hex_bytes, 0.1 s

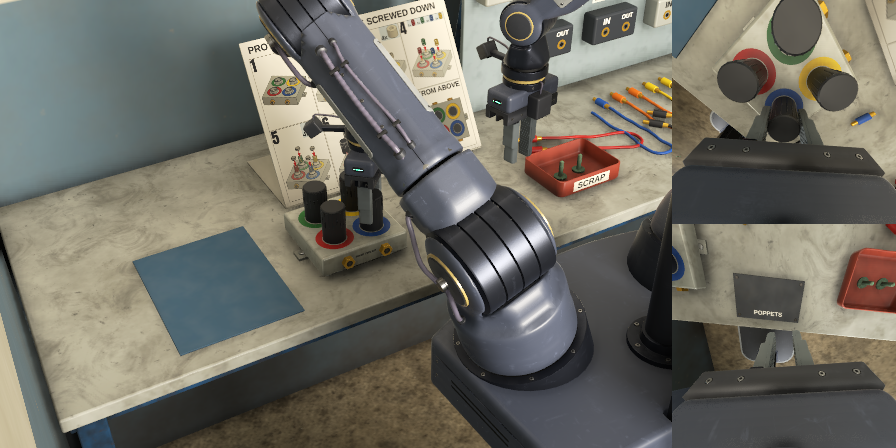R 253 706 1192, 0 100 0, 79 1 61, 24. L 14 784 1163, 0 100 0, 30 0 95, 38. Base. Camera 860, -3 57 82, 100 5 0

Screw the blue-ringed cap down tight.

800800800800800800C8C8008008007FD802A8BBD9800800800
